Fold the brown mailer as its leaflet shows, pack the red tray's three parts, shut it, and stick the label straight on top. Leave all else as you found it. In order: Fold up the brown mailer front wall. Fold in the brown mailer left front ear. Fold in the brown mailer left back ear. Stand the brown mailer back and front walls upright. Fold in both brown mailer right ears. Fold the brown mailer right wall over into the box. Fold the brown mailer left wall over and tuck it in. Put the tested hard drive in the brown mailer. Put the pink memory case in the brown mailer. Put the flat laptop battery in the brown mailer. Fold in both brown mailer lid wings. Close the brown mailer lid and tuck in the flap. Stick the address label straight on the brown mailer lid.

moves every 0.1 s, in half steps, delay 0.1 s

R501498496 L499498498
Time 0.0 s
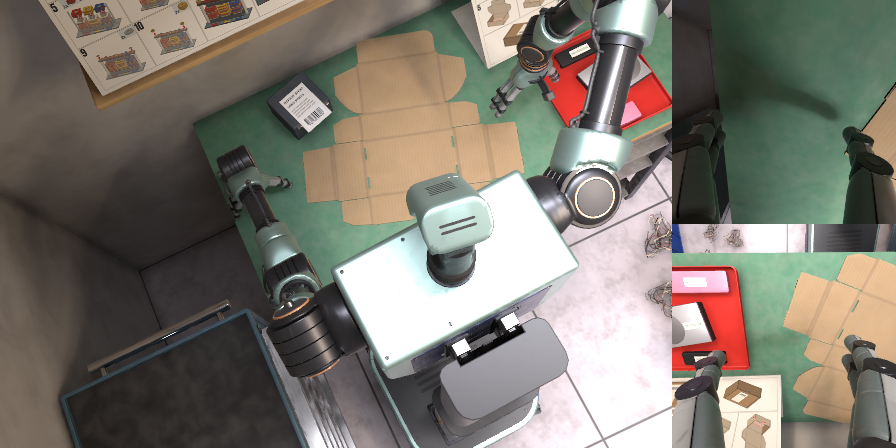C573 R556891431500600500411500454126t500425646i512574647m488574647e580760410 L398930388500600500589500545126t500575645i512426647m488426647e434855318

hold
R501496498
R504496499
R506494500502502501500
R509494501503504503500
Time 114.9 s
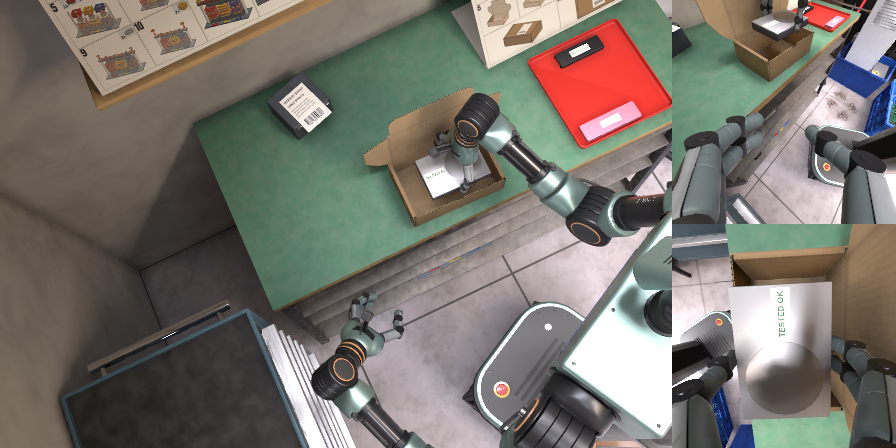C573 R515909397481598492461500592096t500442646i512556647m488556646e585878355 L475900314537564567588500452046t500532645i512470647m488469647e511875221

R495548516
R498562513
R502562506
R504564501
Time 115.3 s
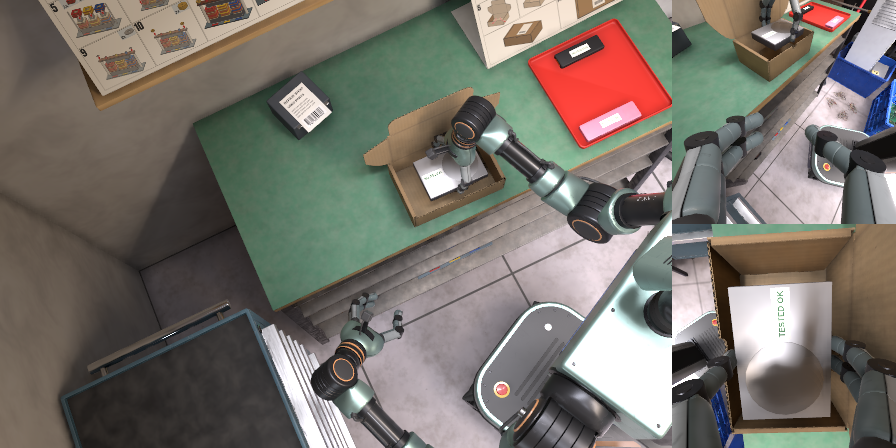C573 R513919399481598491460501592096t500442646i512556647m488556646e586878356 L474901314537564567588500452046t500532645i512470647m488469647e511875221

R504562499
R504548499
R504528499
R502510499
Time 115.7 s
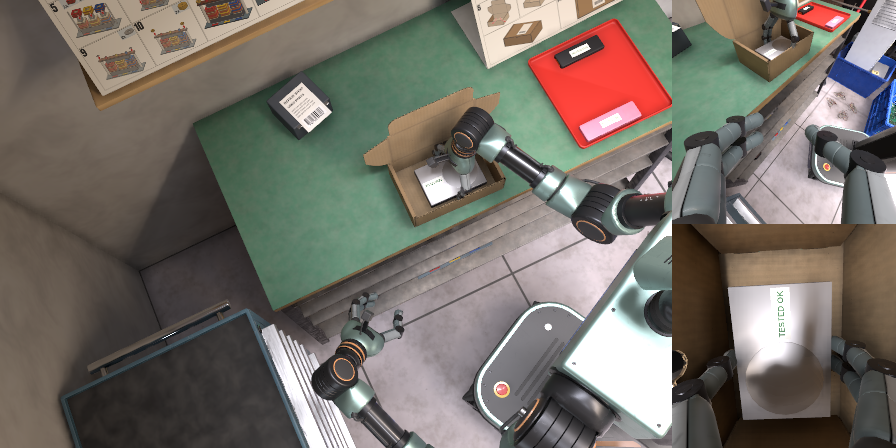C573 R514932399481598491460501592096t500442646i512556647m488556646e588879356 L475900314537564567588500452046t500532645i512470647m488469647e511875221

hold
hold
hold
hold
Rt500515501i500488501m500488501
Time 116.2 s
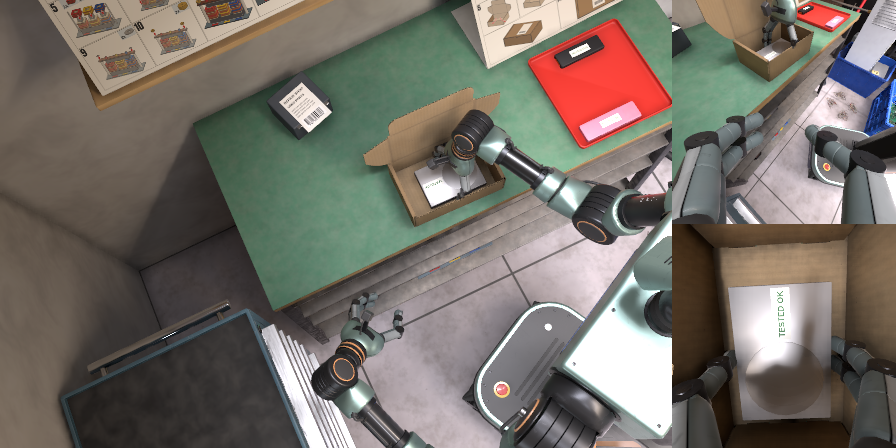C573 R514934399481598492461500592096t500442646i512556647m488556646e589879356 L475900314537564567588500452046t500532645i512470647m488469647e511875221

Rt500505501i500496501m500496501
R502496499t500499500i500501500m500501500
R502490499t500498500i500502500m500502500
R502464499t500497500i500503500m500503500
R502436499
R502420499t500499500i500501500
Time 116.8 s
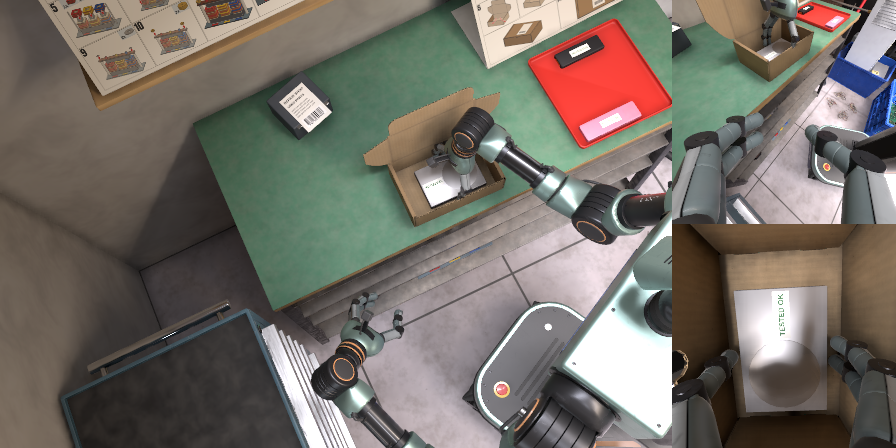C573 R514929399481598492461500592103t500439646i512559647m488559646e588879356 L475900314537564567588500452046t500532645i512470647m488469647e511875221

R503422497
R507424489t500501500
R511432482
R509458487
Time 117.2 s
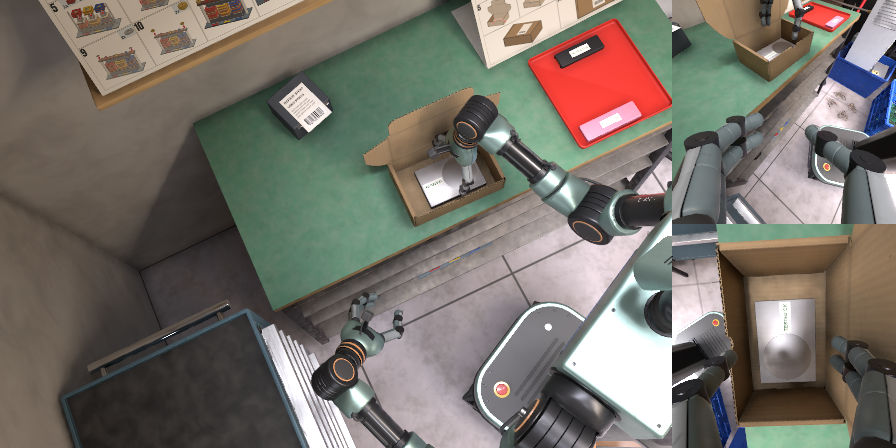C573 R514913398481598492461500592103t500439646i512559647m488560647e586878355 L475901314537564567588500452046t500532645i512470647m488469647e511875221

R505486494
hold
hold
R502498499
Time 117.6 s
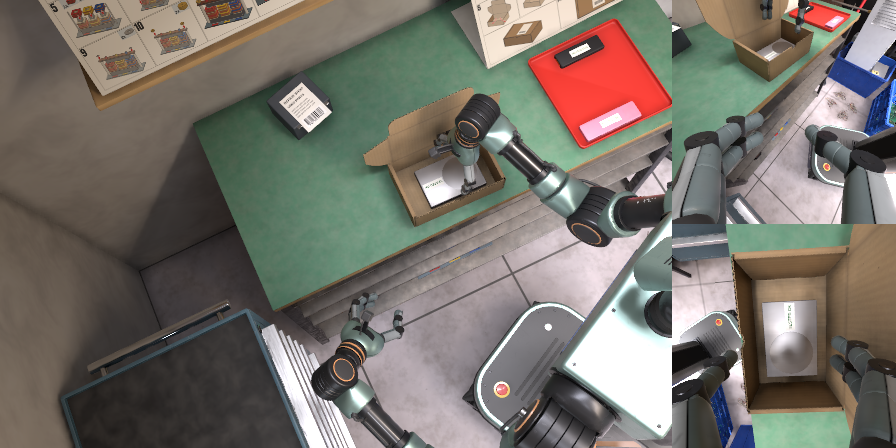C573 R515910396481598492461500592103t500439646i512559647m488560647e585878354 L475900314537564567588500452046t500532645i512470647m488469647e511875221

hold
hold
R504498501
hold
hold
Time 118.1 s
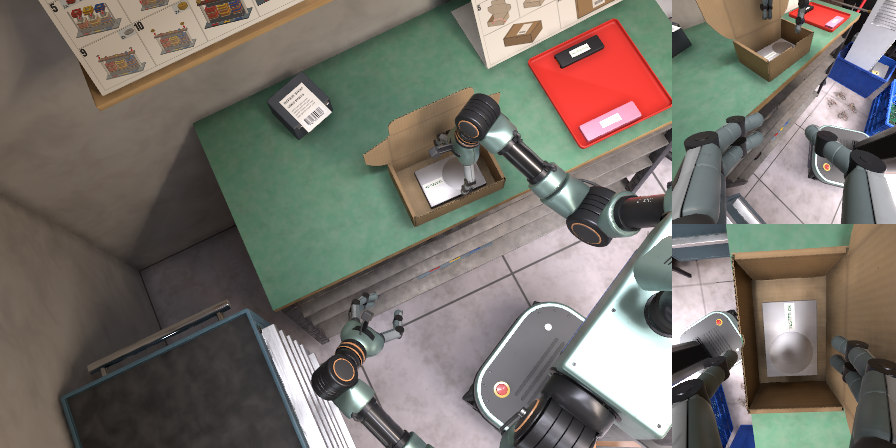C573 R515909396481598492461500592103t500439646i512559647m488560647e585878354 L475900314537564567588500452046t500532645i512470647m488469647e511875221

hold
R533498511508474500500t500492500i500509500m500509500
R565496522515448500500t500488501i500511501m500511501
R582496527518438499500i500511500m500510500
R580496528518436497500t500494500i500507500m500507500
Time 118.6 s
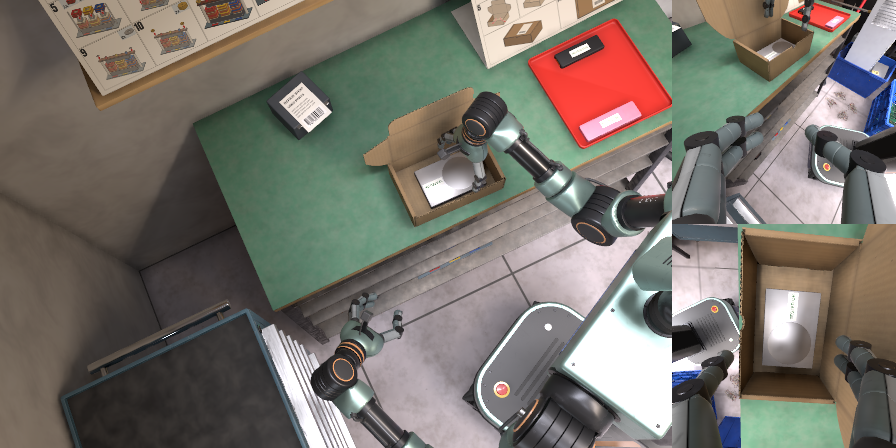C573 R521909399483598494444496583118t500432646i512567647m488567647e590880356 L474901314537564567588500452046t500532645i512470647m488469647e511875221

R577498527516436499500t500497499
R577498527517436501500
R577496525516436497500
R575496525515436493500
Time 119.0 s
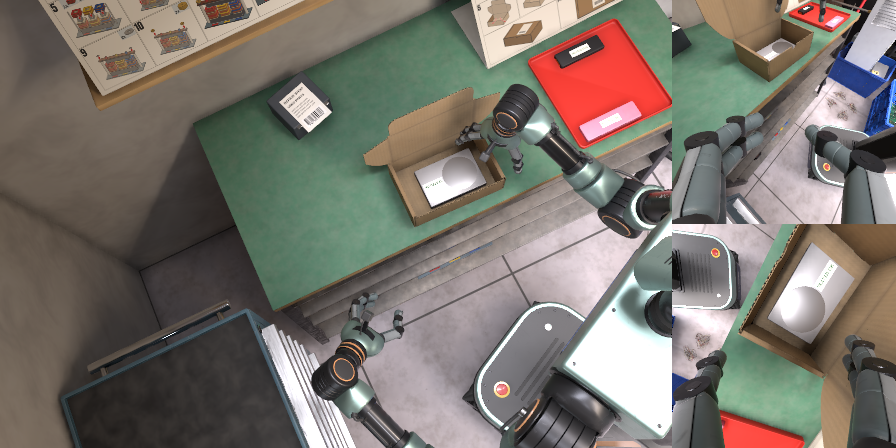C573 R538909405485599499413487548126t500426646i512574647m488574647e605883360 L475901314537564567588500452046t500532645i512470647m488469647e511875221

R573496526514438492500
R572498524512438490500
R571498527509436489500
R570498531509436487500
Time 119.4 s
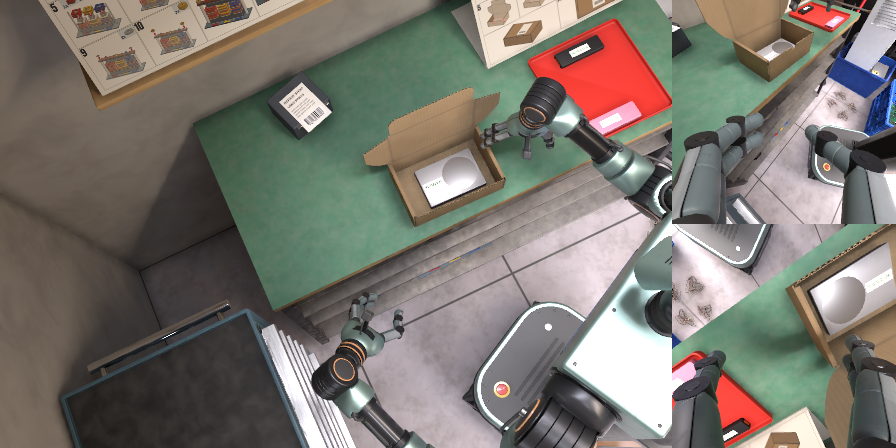C573 R553909410490599504401490502126t500425645i512574647m488574647e620883367 L475900314537564567588500452046t500532645i512470647m488469647e511875221

R567498536508436485500
R564498537505436484500
R558500541505436484500
R557500543504436486500
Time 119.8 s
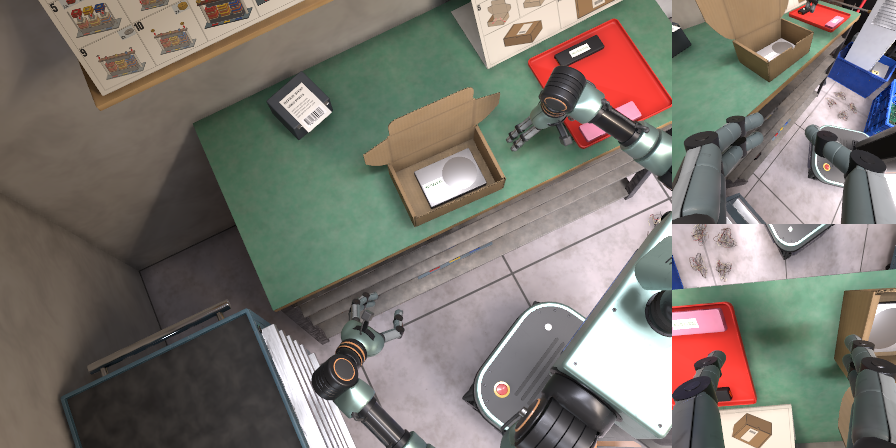C573 R568908417498600506411501455126t500425645i512574647m488574647e634877376 L475900314537564567588500452046t500532645i512470647m488469647e511875221

R559500543504434486500
R559500543502436487500
R560500545502436487500
R555500544500436487500
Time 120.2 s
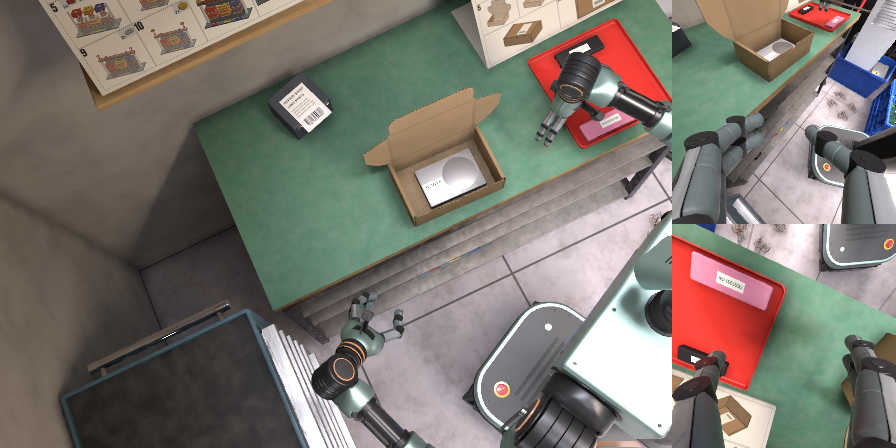C573 R580909427504599510442510419126t500425645i512574647m488574647e646869384 L475900314537564567588500452046t500532645i512470647m488469647e511875221

R556500541500436485500
R557500543497434484500
R555498542497436484500
R555500542497436484500
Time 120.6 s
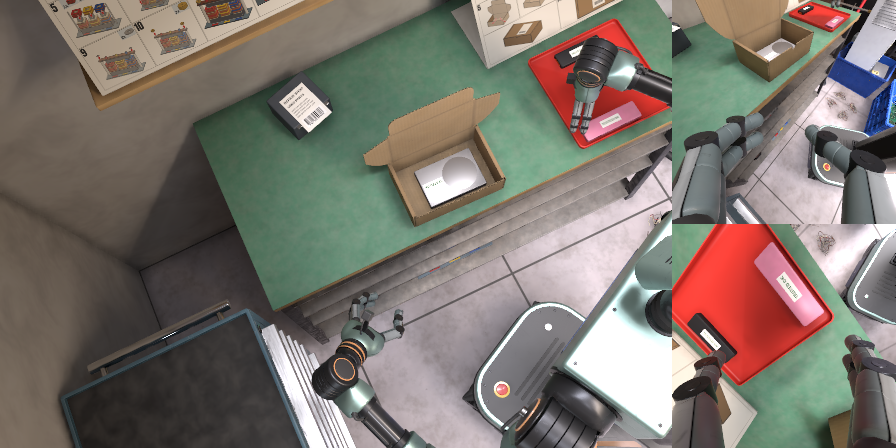C573 R592909436510599512486513402126t500425645i512574647m488574647e656858391 L475900314537564567588500452046t500532645i512470647m488469647e511875221

R548502535495436485500
R537508526495440485500
R532534524497458489500
R529558520498480494500
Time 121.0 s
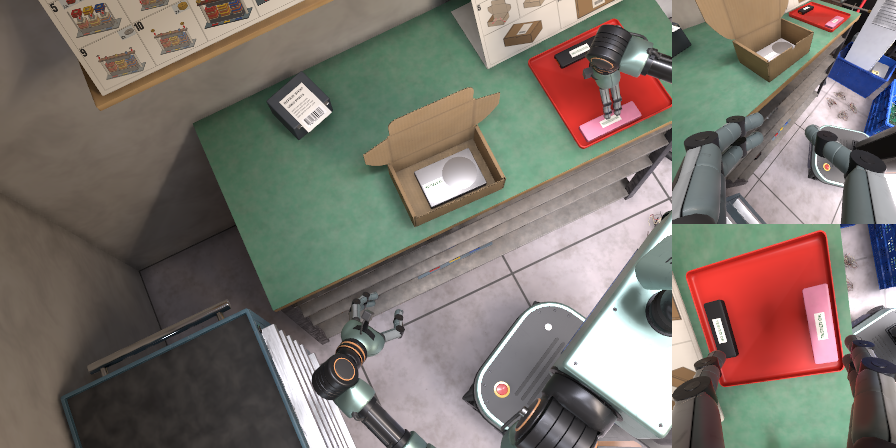C573 R602910444515598515533509406126t500425645i512574647m488574647e661850394 L475900314537564567588500452046t500532645i512470647m488469647e511875221

R518546511499492498500
R507514502
hold
hold
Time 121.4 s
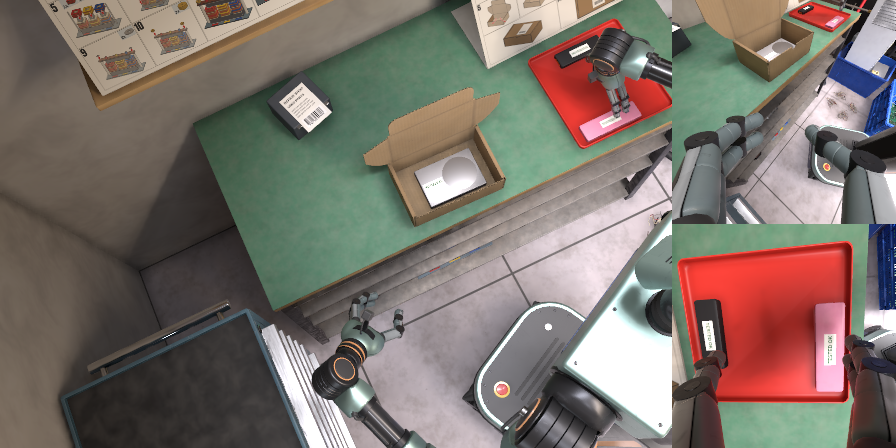C573 R606919447516598515542507410126t500425645i512574647m488574647e660854392 L475900314537564567588500452046t500532645i512470647m488469647e511875222

R501498498
hold
R501508498
R501522498
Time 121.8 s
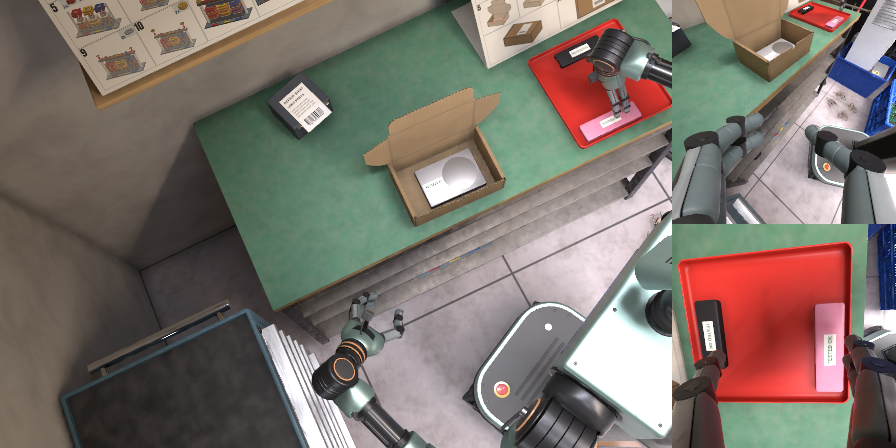C573 R606919447516598515542507410126t500425645i512574647m488574647e660854392 L475900314537564567588500452046t500532645i512470647m488469647e511875221

R501534496
R501540496
R501534496
R501522496
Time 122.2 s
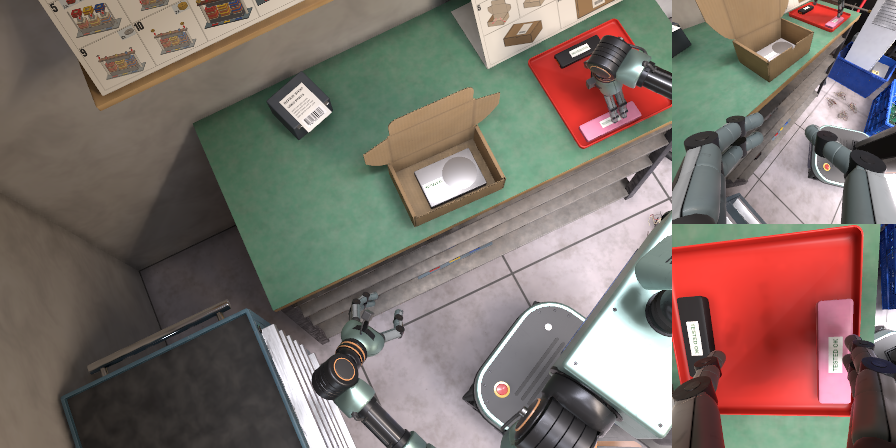C573 R606927447516598515542507409126t500425645i512574647m488574647e658859388 L475900314537564567588500452046t500532645i512470647m488469647e511875222

R501514498
R501514498
R499510502
R497508509
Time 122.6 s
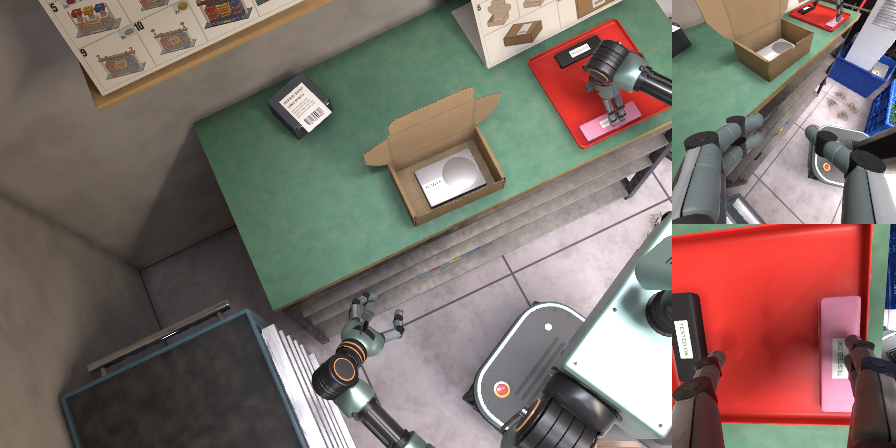C573 R606930447516598515542507410126t500425645i512574647m488576646e656862387 L475900314537564567588500452046t500532645i512470647m488469647e511875221

R493506517m500497501
R491504519
R490502522m500492503
R492500521m500490503
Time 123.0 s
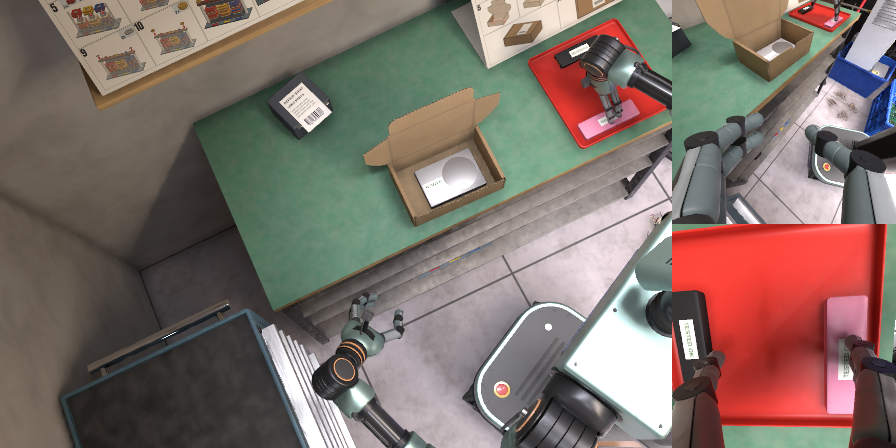C573 R604931450516598514542506410126t500425645i512574647m488580644e652864387 L475900314537564567588500452046t500532645i512470647m488469647e511875222

R494500514m500489504
R498502507m500489504
R501492502m500489504
R502474501
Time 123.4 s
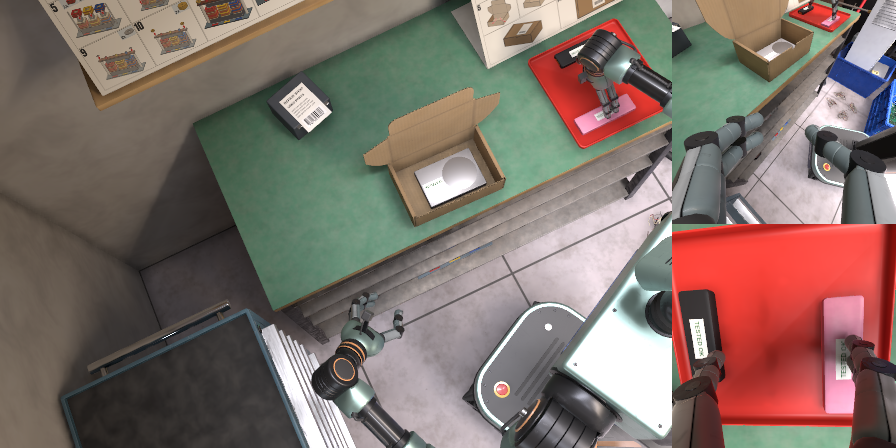C573 R603930453516598514542506410126t500425645i512574647m488577645e649865388 L475900314537564567588500452046t500532645i512470647m488469647e511875222

R502468501m500493503
Rm500503500
R501492498m500506498
hold
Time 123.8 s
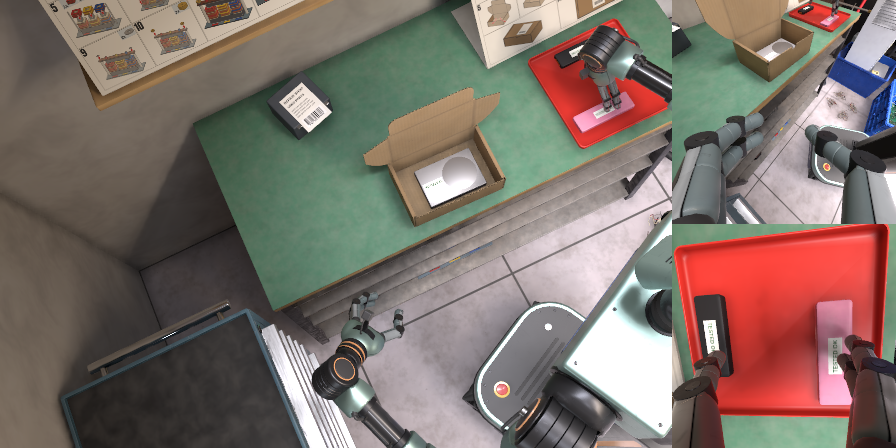C573 R603926453516598515542507410126t500425645i512574647m488570648e651862389 L475900314537564567588500452046t500532645i512470647m488469647e511875221

Rm500503499
R502498493t500509500i500491500m500493500
R504496480498500499500t500512500i500488500m500488500
R508494470t500511500i500490499m500489500
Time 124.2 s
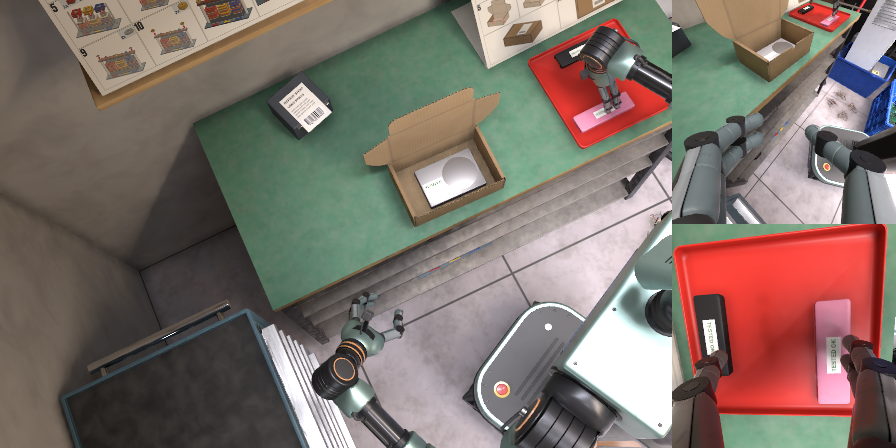C573 R603926452516598515542507410121t500430646i512569648m488569647e651862389 L475900314537564567588500452046t500532645i512470647m488469647e511875221

R509492468496500499500t500509500i500491499m500490499
R512494469495500497500t500507500i500490500m500489500
R510494470t500506500i500489500m500489500
R507494469498500499500t500506500i500489500m500488500
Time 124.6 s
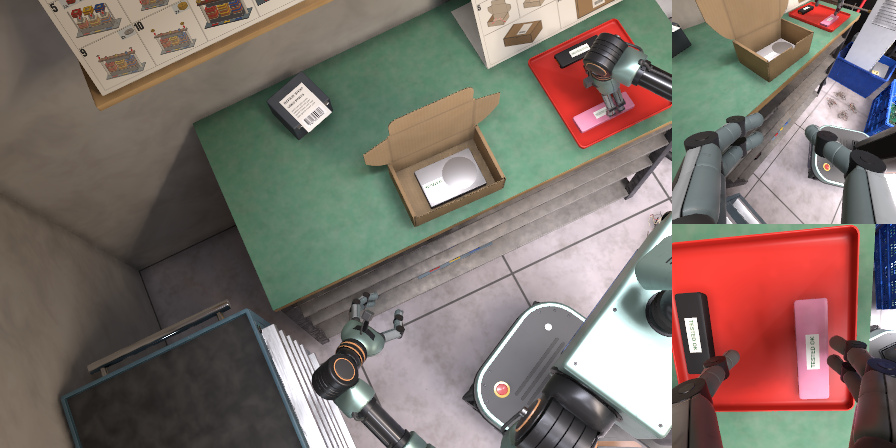C573 R605925446518598512542504409096t500442646i512556647m488555647e655860389 L475900314537564567588500452046t500532645i512470647m488469647e511875221

R509494468496500499500t500506500i500489500m500489500
R510494470496502499500t500507500i500489500m500489500
R510492470496500499500t500508500i500488500m500488500
R507494475498500499500t500508500i500490500m500495500
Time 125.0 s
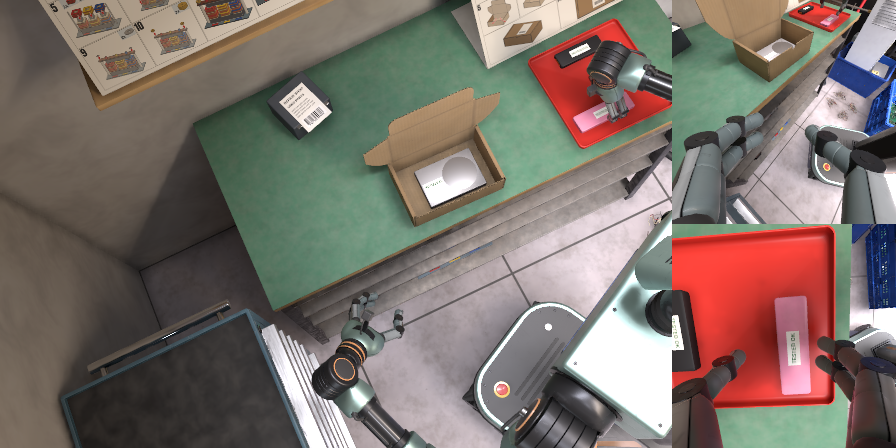C573 R606924440518598510542501409075t500450646i512542647m488541647e660858388 L475900314537564567588500452046t500532645i512470647m488469647e511875221

Rt500509500i500495500m500495500
Rt500509500i500497500
Rt500505500
Rt500505499i500493499m500493499
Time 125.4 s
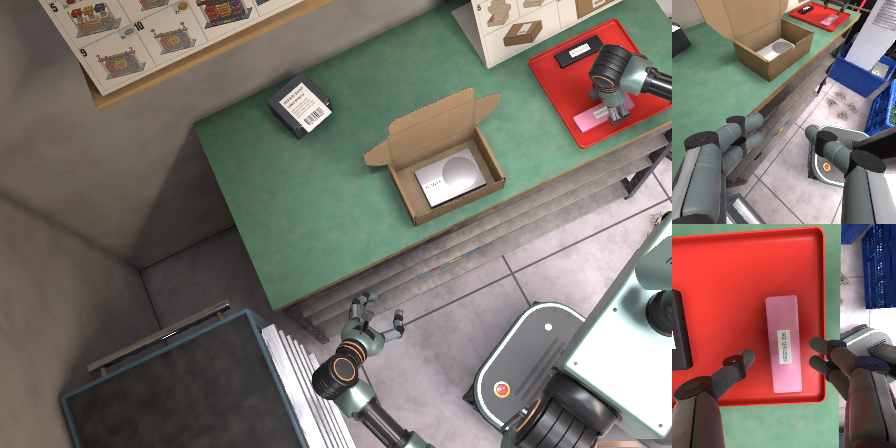C573 R607924437519598509542500409058t500460646i512535647m488536647e661856388 L475900314537564567588500452046t500532645i512470647m488469647e511875222

R501504498i500499500m500499500
R503532497500498500500t500508499i500495499m500495499
R505554496500496500500t500502500i500503500m500502500
R503548497
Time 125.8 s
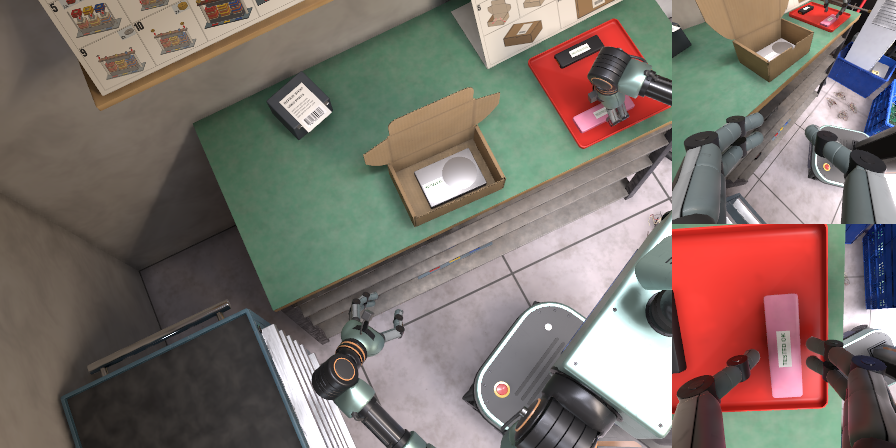C573 R607928437519598509543500410048t500466645i512531646m488532646e661858387 L475900314537564567588500452046t500532645i512470647m488469647e511875222

R501526498
R499510498
hold
hold
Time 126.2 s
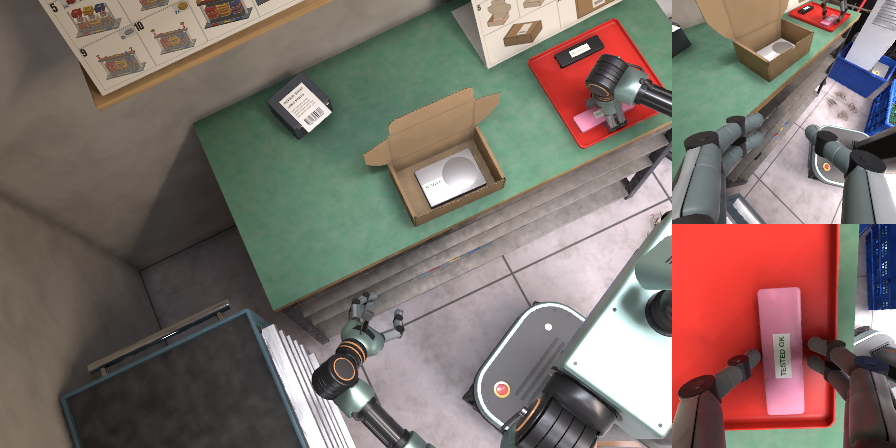C573 R607934437519598509543500410052t500465645i512534646m488534646e658863383 L475900314537564567588500452046t500532645i512470647m488469647e511875222

Rm500501500
hold
Rt500505500i500495500m500495500
R502500499
Ri500495500
Rt500505500i500495500m500495500
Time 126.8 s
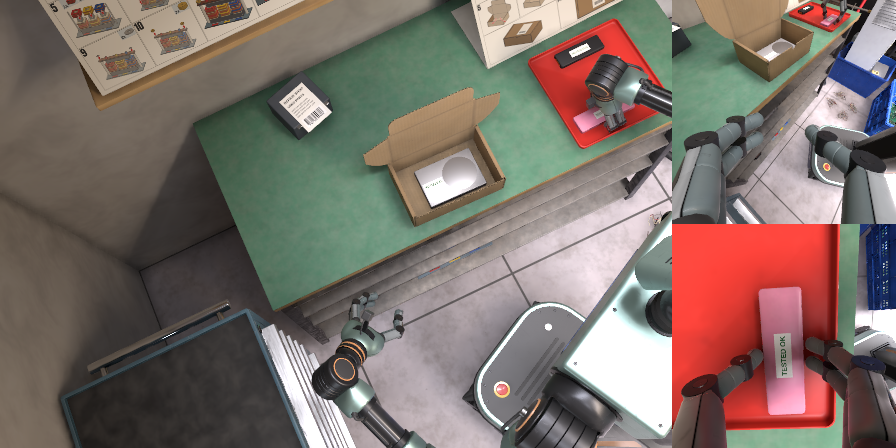C573 R607934437519598509543500410045t500469645i512531647m488531646e658863383 L475900314537564567588500452046t500532645i512470647m488469647e511875222

Rt500505500i500495500
Rt500499500i500501500m500496500
R502502499t500503499i500498499m500498500
Rt500507498i500494498m500495499
Rt500512497i500491498m500493499
Rm500492498
Rm500492499
R502490501i500491499
R502450501502502501500
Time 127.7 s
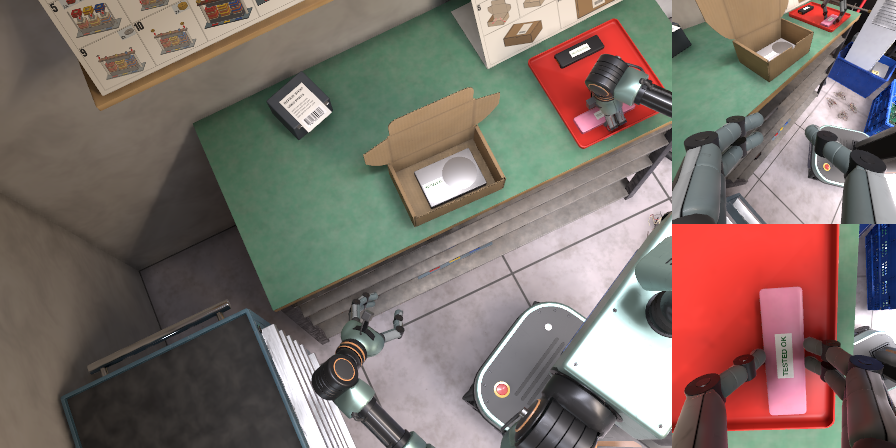C573 R607934437519598509544500410040t500471645i512529646m488529646e658864383 L475900314537564567588500452046t500532645i512470647m488469647e511875222

R499408498i500491498
R491388490
R479398486500504500500
R471434482502528506500
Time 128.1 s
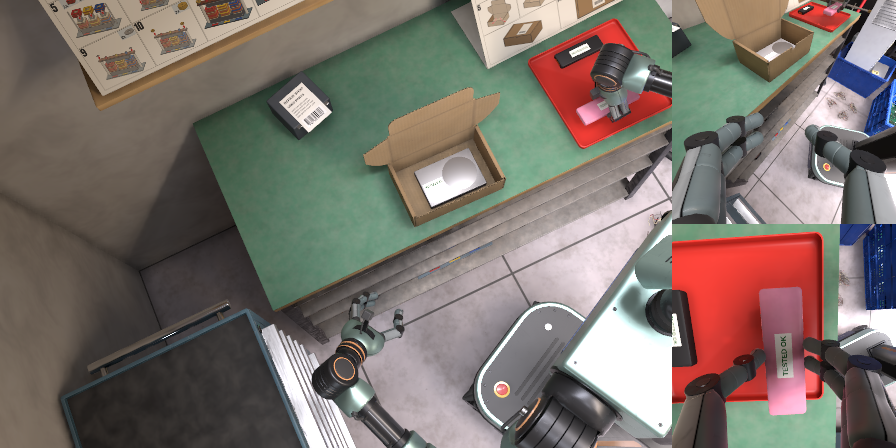C573 R606918437518598510543501410040t500471645i512528647m488529646e664852391 L475900314537564567588500452046t500532645i512470647m488469647e511875222

R466468479506552513500
R456486474508564514500
R449494470508564514500
R444496467507566515500
